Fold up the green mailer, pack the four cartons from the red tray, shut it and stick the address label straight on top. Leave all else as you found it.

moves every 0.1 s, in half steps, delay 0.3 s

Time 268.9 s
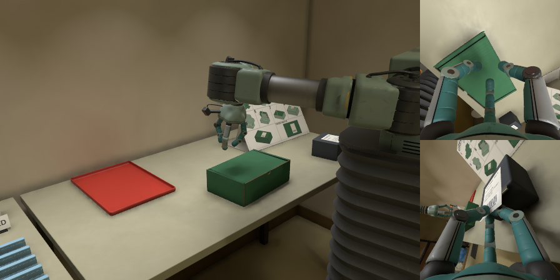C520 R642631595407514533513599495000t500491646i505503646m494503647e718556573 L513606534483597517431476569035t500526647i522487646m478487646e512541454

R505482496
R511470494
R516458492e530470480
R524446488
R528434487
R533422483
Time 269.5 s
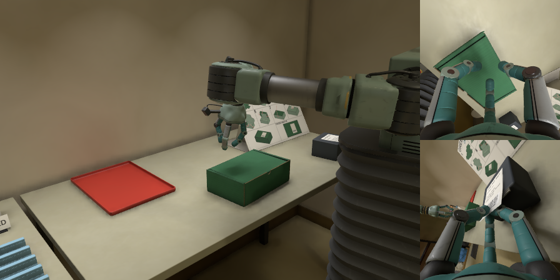C520 R642630596407514533513599495000t500491646i505503646m495503647e720554571 L513606534483597517431476569035t500526647i522487646m478487646e512541454

R537412479e548428448
R523414471e537432454
R491430461500500500500e521450469
R449450451500502500500e508480488
R413472442
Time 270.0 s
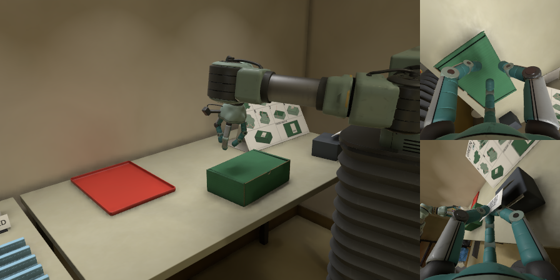C520 R649615593407514533513599495000t500491646i505503646m495503647e731543562 L513606534483597517431476569035t500526647i522487646m478487646e512541454

R391488437499502498500
R380496433
R377498433
R377498430500498503500
R377498433501494507500
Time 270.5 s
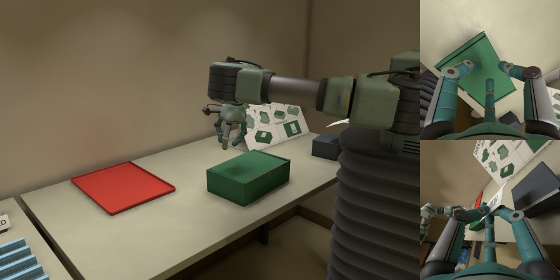C520 R638606583407515534514599495000t500491646i505503646m495503647e732539560 L513606534483597517431476569035t500526647i522487646m478487646e512541454

R377498433503492513500
R378498435504490515500
R380498433504492515500e370600553
R379496432503498513500
R379496432503502510500
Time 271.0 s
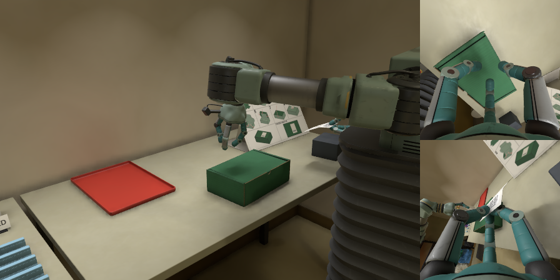C520 R611606569406512532510599495000t500491646i505503646m495503647e717556574 L513606534483597517431476569035t500526647i522487646m478487646e512541454

R377496430501508504500
R379496432500512497500e334602497
R376494431495516488500e325594484
R376494431492516478500e322580470
R377494430490512475500e326566459
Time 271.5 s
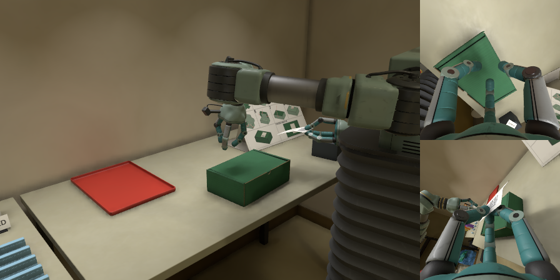C520 R585606556405502531501600497000t500491646i505503646m495503647e687578582 L513606534483597517431476569035t500526647i522487646m478487646e512541454

R379496429492508478500e337552451
R379496432493504485500
R379496432
R402496444497502497500
R442496465
